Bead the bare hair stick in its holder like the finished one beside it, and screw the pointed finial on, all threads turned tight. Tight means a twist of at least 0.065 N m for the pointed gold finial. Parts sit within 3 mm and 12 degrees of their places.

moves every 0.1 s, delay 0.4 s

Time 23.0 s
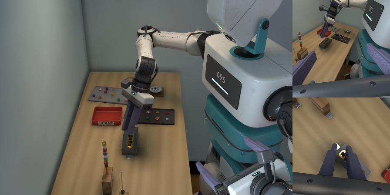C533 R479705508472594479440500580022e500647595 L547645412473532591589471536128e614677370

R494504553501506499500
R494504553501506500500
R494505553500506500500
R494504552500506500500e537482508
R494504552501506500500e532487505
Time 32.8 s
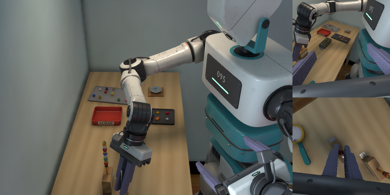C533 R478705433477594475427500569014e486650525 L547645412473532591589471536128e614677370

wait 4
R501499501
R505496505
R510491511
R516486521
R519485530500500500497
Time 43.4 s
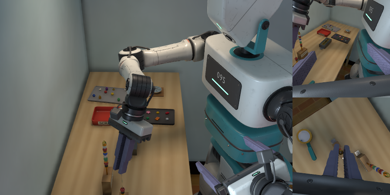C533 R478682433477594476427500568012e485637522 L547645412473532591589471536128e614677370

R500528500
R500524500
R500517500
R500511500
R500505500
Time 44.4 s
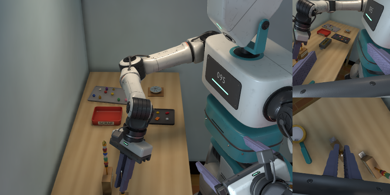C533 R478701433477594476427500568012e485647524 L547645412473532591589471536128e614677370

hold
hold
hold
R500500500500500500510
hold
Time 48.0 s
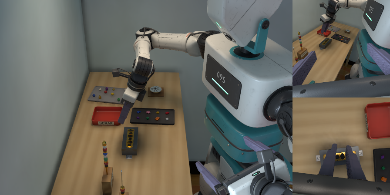C533 R473704526468594510530500595022e498648593 L547645412473532591589471536128e614677370

R496504537501518500500
R496504538501518500500
R495505539500518500500
R494505540500518500500
R494505542500518500500
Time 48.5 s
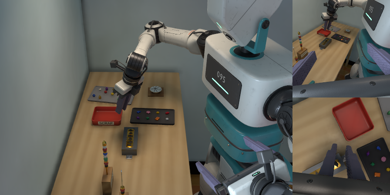C533 R471706546474594520562500579022e507645604 L547645412473532591589471536128e614677370

R495505544500518500500
R494505548501517500500
R493508550501516500500
R493513550500514500500
R494518546500510501500
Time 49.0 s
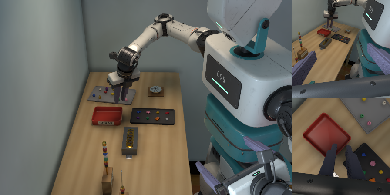C533 R468709568483594528585500552022e518640612 L547645412473532591589471536128e614677370

R495521538500505501500
R496522528
R497517517
R498511509
R500505504
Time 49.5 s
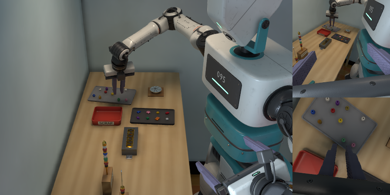C533 R464717595491594532596500529022e528635618 L547645412473532591589471536128e614677370

hold
hold
R499500499
hold
R500502500
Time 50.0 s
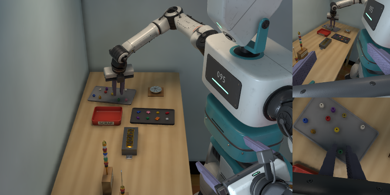C533 R463723602490594532596500528022e529634618 L547645412473532591589471536128e614677370

R500507500
R500512500
R500514501
R500514501
R500510500
R500506499500500500487
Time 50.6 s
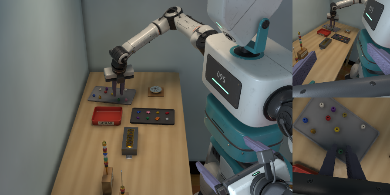C533 R463725602490594532596500529022e529634618 L547645412473532591589471536128e614677370

R500503500
R500502500
hold
hold
hold
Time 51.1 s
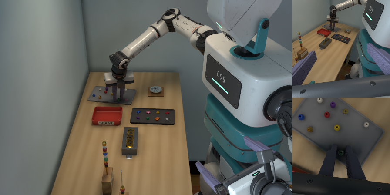C533 R463731602490594532596500529022e527636617 L547645412473532591589471536128e614677370

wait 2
R501491501
R501481500
R501468495
R502460489500499500500
R504463476500496500500
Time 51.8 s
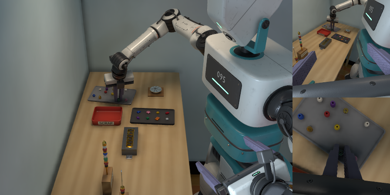C533 R463731602490594532596500529013e527637617 L547645412473532591589471536128e614677370

R507472462500493499500
R508480454501489499500
R508486450500485500500
R508488450500483500500
R508489452500482499500e479509490
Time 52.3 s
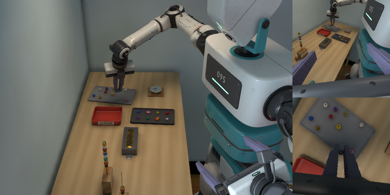C533 R464714596489594531595501531013e530633619 L547645412473532591589471536128e614677370

R508490454500482499500e479506489
R507490456499482500500e480507487
R507490458499482500500
R507491460500482499500
R507491461500482499500
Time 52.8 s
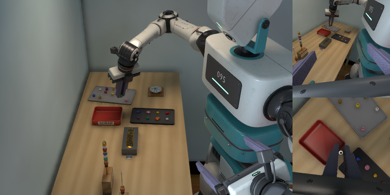C533 R469706570481594528582500557013e521638614 L547645412473532591589471536128e614677370

R506491462500482500500
R505491463499482500500
R505491463499482500500
R505491463500482500500
R504491463500482500500
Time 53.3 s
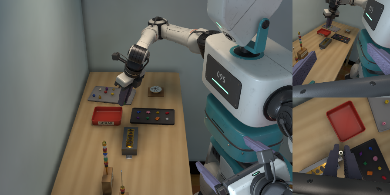C533 R473700546473594520557499582013e510642606 L547645412473532591589471536128e614677370

R504492463500482500500e481496476
R503492463500482500500e482489478
R503491463499482500500e485491479
R503491463499482499500e486495476
R502491462500482499500
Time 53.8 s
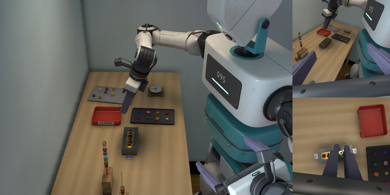C533 R476695525468594509525500597013e498645593 L547645412473532591589471536128e614677370

R502491461500481500500
R502490460499482500500
R502490460499482500500
R503490459499482500500
R503490457499482501500
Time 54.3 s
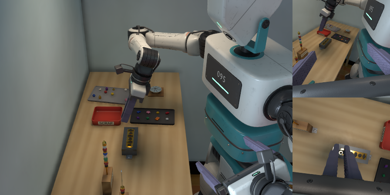C533 R477690504467594497490499600013e489641579 L547645412473532591589471536128e614677370

R502489454500482501500
R503489451500482500500
R503489449499482500500
R502490447499484500500
R500493447499487500500
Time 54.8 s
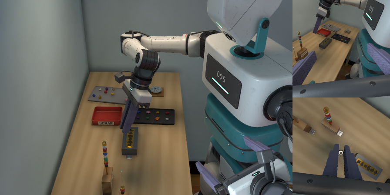C533 R479684481470594486456500590013e483640562 L547645412473532591589471536128e614677370

R498497448499490500500
R496500454
R495502462499499501500
R496503473
R497503483
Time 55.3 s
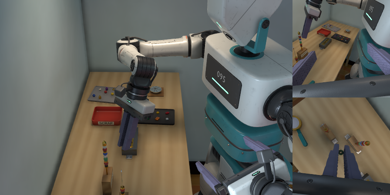C533 R480679453477595478430500572013e482636539 L547645412473532591589471536128e614677370

R498502492
hold
hold
hold
R500501501
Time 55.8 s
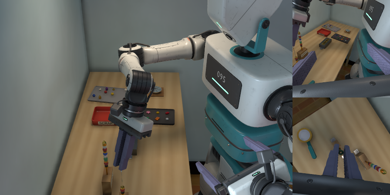C533 R478680434477594476427500568013e485634522 L547645412473532591589471536128e614677370

R500503501
R500504500
R500505500
R500505500
R500504500
R500503500
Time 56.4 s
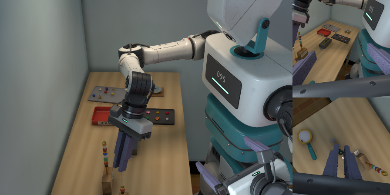C533 R478681434477594476427500569013e485635522 L547645412473532591589471536128e614677370

R500503500
hold
R500501500
hold
hold
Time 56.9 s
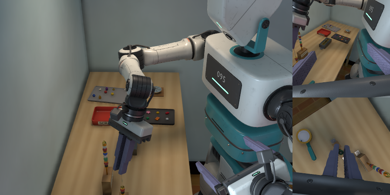C533 R478683434477594476427500569013e485636523 L547645412473532591589471536128e614677370

hold
R500506500
R500513500
R500521500
R500526500
R500526501
R500521500
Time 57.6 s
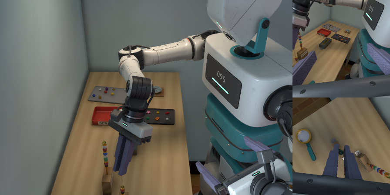C533 R478685433477594476427500569013e485637523 L547645412473532591589471536128e614677370

R500516500
R500510500
R500505500
hold
hold
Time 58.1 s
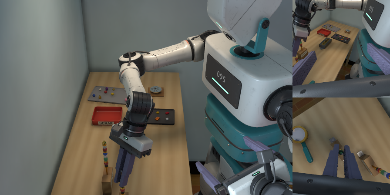C533 R478697434477594476427500569013e485643524 L547645412473532591589471536128e614677370

R500500500500500500510
R500500500500500500509
hold
hold
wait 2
R501499501
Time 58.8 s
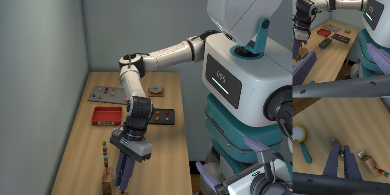C533 R478700434477594476427500569013e485645524 L547645412473532591589471536128e614677370

R505495506
R510491512
R516487521
R517485529
R508491537
R497499543
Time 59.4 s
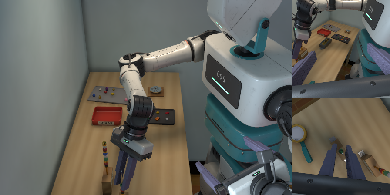C533 R479699435477594476427500569022e485645525 L547645412473532591589471536128e614677370

R490504548500503499500
R486505551500506500500
R485506552501508500500
R485506552501509500500
R485506552501510500500
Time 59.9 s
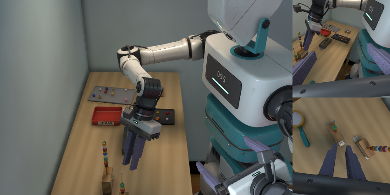C533 R484694452477594476427500569022e482644540 L547645412473532591589471536128e614677370

R485506552501511500500
R486506552500512500500e518495545
R486506552500513501500
R485505552501513501500
R485506553501513500500
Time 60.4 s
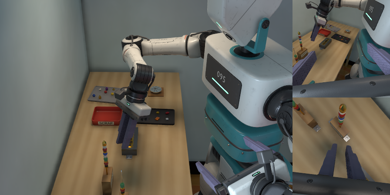C533 R476697481473594479439500579022e485646569 L547645412473532591589471536128e614677370

R485506552500514500500
R485506552500515501500
R486506553501515501500
R486505553501514501500
R485505552500514501500
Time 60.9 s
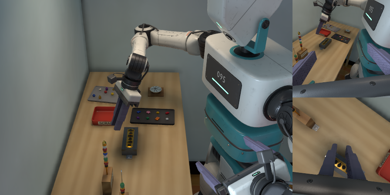C533 R468700510468594486460500591022e498643594 L547645412473532591589471536128e614677370

R485506553500515500500
R486506553500515500500
R486505552500514501500
R486505552500514501500
R486506552501513501500
